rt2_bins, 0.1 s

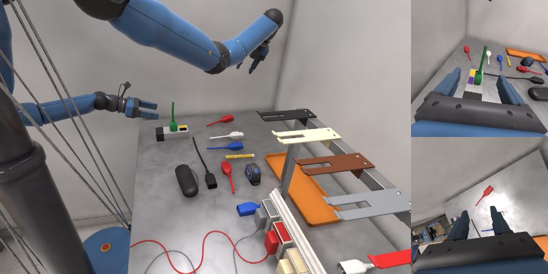R 711 -259 1114, 11 44 -89, 45 -82 -35, 48. L 423 22 947, 67 -67 -31, -71 -71 0, 82. Base. Camera -264 -654 1441, 71 43 -56, 53 -85 1

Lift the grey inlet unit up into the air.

0 128 128 119 128 128 128 124 128 128 120 128 128 128 33 128 128 128
